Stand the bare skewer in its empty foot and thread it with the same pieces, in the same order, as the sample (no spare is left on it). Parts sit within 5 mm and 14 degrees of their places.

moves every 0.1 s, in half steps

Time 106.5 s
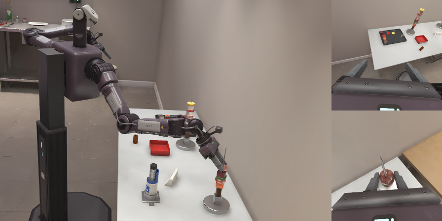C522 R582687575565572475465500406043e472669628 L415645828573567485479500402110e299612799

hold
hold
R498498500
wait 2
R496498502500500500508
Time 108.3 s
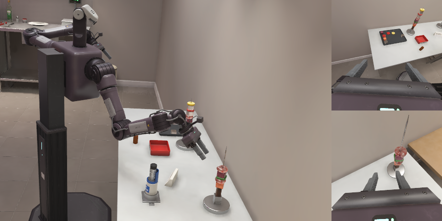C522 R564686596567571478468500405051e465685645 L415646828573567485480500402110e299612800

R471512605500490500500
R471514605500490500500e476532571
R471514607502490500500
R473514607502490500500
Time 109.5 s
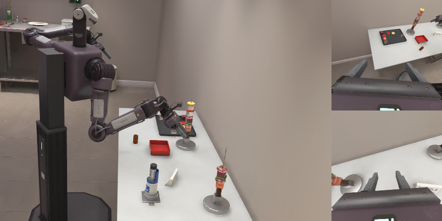C522 R546695665570571492489500401051e434696654 L415645829573567485479500402110e299612799

R473514603502488498500
R473514603502488500500
R473512605500488500500
R473512605500488500500
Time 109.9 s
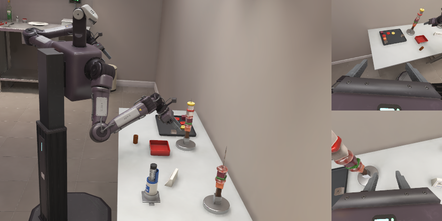C522 R540697689571570498497500400051e438687634 L415645828573567485479500402110e299612799

R471512605502488500500
R471510603502488500500
R471510603500488500500
R471510603500488500500
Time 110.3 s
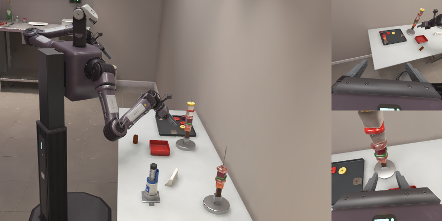C522 R533700715571570505507500400051e457680631 L415645828573567485480500402110e299612799

R471510603500488498500
R471510605502488498500
R471510603502486500500
R469510605502486502500
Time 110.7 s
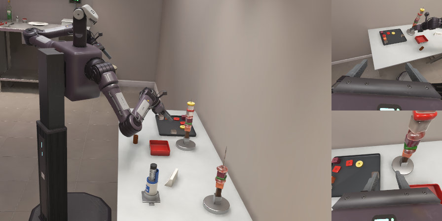C522 R528703734571569511514500401051e474677641 L415646829573567485480500402110e299612799

R469508607500486500500
R469508605500488500500
R471508605500488500500
R469510605502486500500
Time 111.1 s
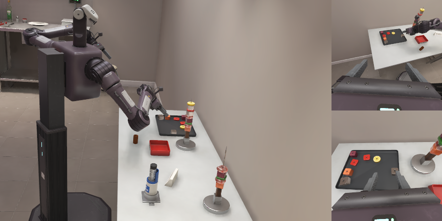C522 R521705761570569517524500403051e483678660 L415646829573567485480500402110e299612799

R471508603502486500500
R471510601500486500500
R471510601500486500500
R471512601502486500500
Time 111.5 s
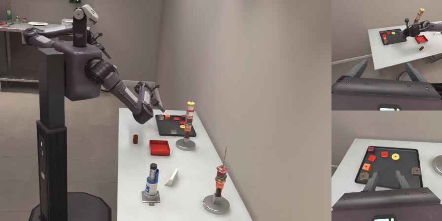C522 R514708784568569524534499406051e487675680 L415646829573567485480500402110e298612799

R473514603502486500500
R475518601502486500500e492482582
R482524585502488500500
R489530568500490500500
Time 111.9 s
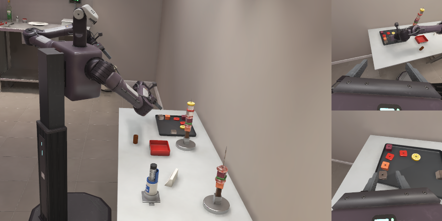C522 R510713805566569531542500409051e486671697 L415646829573567485480500402110e298612799

R498528540500492500500
R503522516502496500500
R504512502
hold
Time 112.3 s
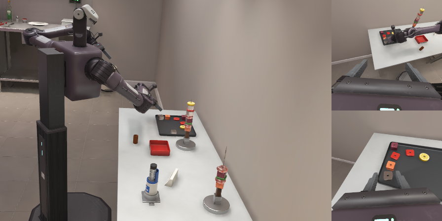C522 R510717810565568532545500411051e485669703 L415646829573567485479500402110e298612799

R498498496
hold
hold
hold
R500500496
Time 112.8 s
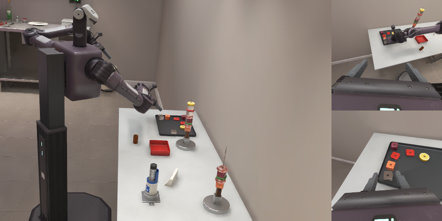C522 R510717810565568533545500411051e485670702 L415646829573567485479500402110e298612799

R500500494
R500498494
hold
hold
R500500498500500500497
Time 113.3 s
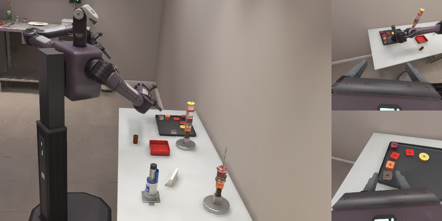C522 R510717809565568533545500411051e485670702 L415646829573567485479500402110e298612799

hold
hold
R500496496500500500497
R500498496
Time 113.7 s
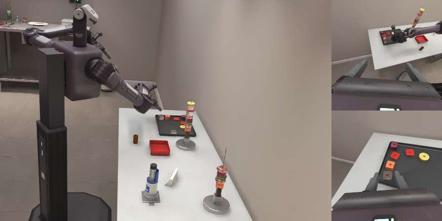C522 R510717809565569533545500411045e485670702 L415646829573567485479500402110e298612799

R506508500500504500500
R516518505500508500500
R520530509502512500500
R520542507502514500500
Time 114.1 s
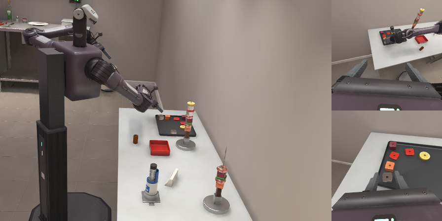C522 R513721811567569529540500408045e483669706 L415645829573567485480500402110e298612799

R514542503500510500500
R506534500
R502526498
R500518496
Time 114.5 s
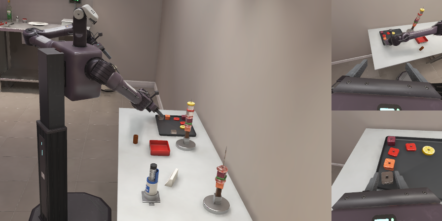C522 R515730812568569526535500407045e481669709 L415646829573567485479500402110e298612799

R498508496
R500502498
hold
hold
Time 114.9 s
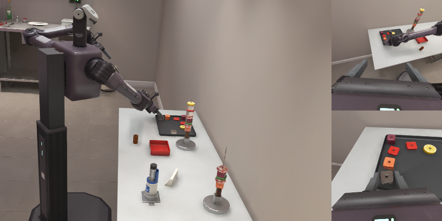C522 R515731812568569526536500407045e480669710 L415646829573567485479500402110e298612799

hold
hold
R498498496500500500497
R498498496500500500496
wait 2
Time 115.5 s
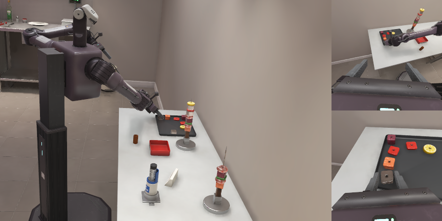C522 R515731811568569526536500407043e480669710 L415646829573567485479500402110e298612799

R500498498500500500497
hold
R500498498500500500497
hold
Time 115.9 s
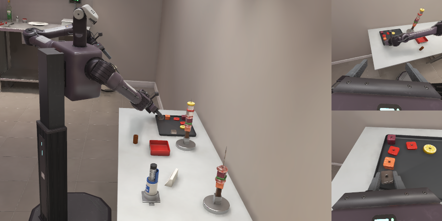C522 R515731811568569526536500407035e480669710 L415646829573567485479500402110e298612799

R500498498502500500497
hold
hold
hold
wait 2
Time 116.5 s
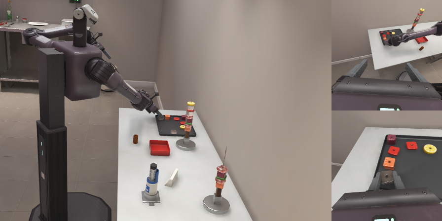C522 R515731812568569526536500407033e480669710 L415646829573567485479500402110e298612799

R498484496
R498466492
R501442484502498498500
R503426472506494494500
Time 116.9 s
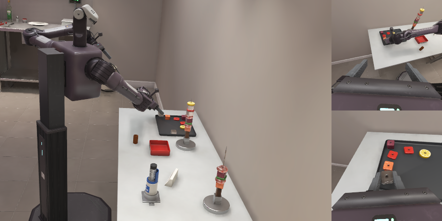C522 R515722810568568528537501407033e483669706 L415646829573567485479500402110e298612799

R506416452512492493500
R507416432514490491500
R510426418517488489500
R510436410517488489500
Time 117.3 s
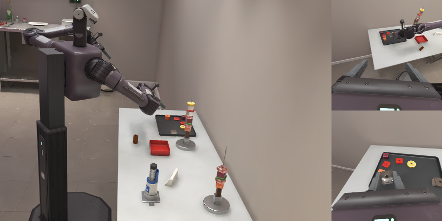C522 R517705795570558541545508411033e494665687 L415645829573567485479500402110e298612799

R511446404516490491500e538456388
R511452402516492493500e532442387
R513458401514492493500e525426391
R515460399514494493500e513418395
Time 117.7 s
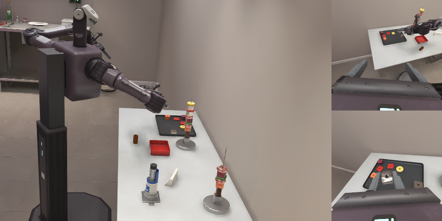C522 R519696776570550551551515415033e502652662 L415645829573567485479500402110e298612799

R515464395514496495500
R517468395512496495500
R517470395510498496500
R517470395510500496500
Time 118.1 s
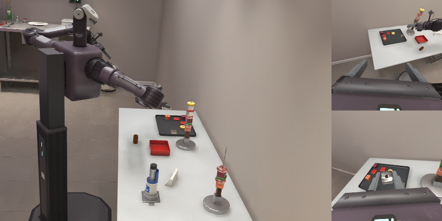C522 R523687751570542558554522419033e498637638 L415645828573567485479500402110e298612799

R517472395510500496500
R519472395508500498500
R519474393506502500500
R519476393506504500500
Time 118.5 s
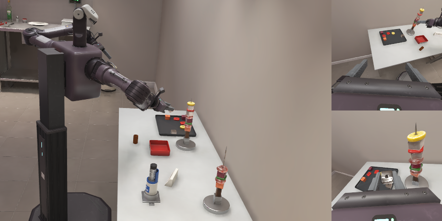C522 R527682730571538560554526420033e481625616 L415645828573567485479500402110e299612799

R521476393506504500500
R521476393504506502500e398446449
R521476393504508502500e396452457
R523476393502508502500
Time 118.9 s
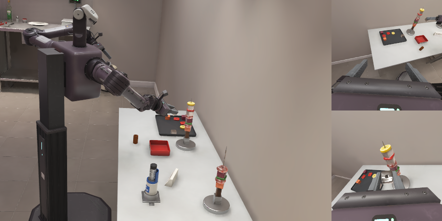C522 R532677704573537558549530418033e459612604 L415645828573567485479500402110e299612799

R525476393500510504500
R525478391500510506500
R525478391500512506500
R525476393500512506500e432470503
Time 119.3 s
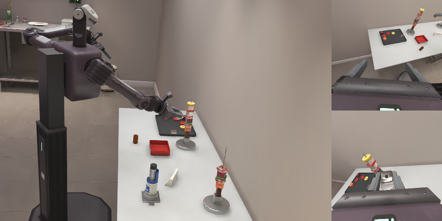C522 R538672680576540551541531414033e441602602 L415645828573567485479500402110e299612800

R525476391498514506500e440476505
R525478391496516506500
R527478391496516506500
R527478391496516508500
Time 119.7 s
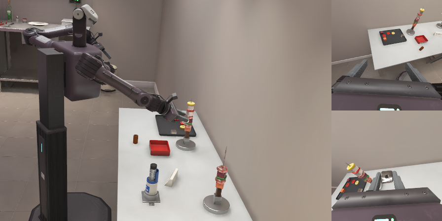C522 R544667656579545541530531410033e429596603 L415645828573567485479500402110e299612800

R529478391494518510500
R529478391492520510500
R529476391492522510500e496486508
R529476391492522510500
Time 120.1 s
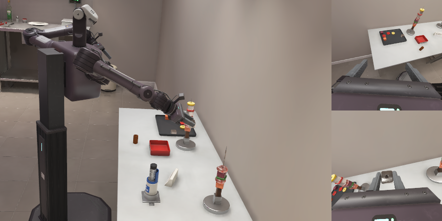C522 R551662632580553526513527405033e427592606 L415645828573567485479500402110e299612800

R531476391490524509500
R531478391488526509500
R533478392487526511500
R533478392485526511500
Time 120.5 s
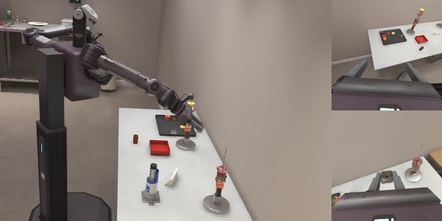C522 R558657608579562506493519402033e432587608 L415645828573567485479500402110e299612800

R535478392483528511500
R535478394483530511500
R537482402483530511500
R534486416485526511500
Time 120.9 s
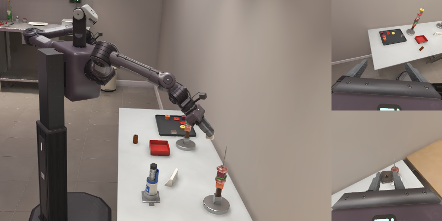C522 R566654588573567484473507404033e444584610 L415645828573567485479500402110e299612800

R527494441490518507500
R520500467494510504500
R509502486
hold
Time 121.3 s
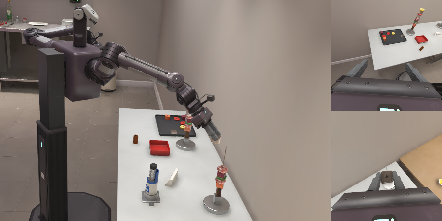C522 R571654579568569475464501407033e452585612 L415645828573567485479500402110e299612799

R496496500498500498500
hold
hold
hold
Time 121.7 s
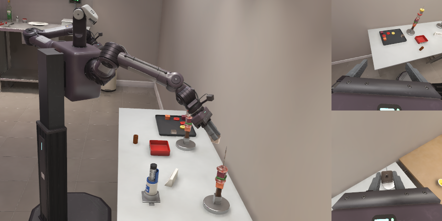C522 R571654579568568474464500407033e452585612 L415645828573567485479500402110e299612799

hold
R494496502
R494496504
hold
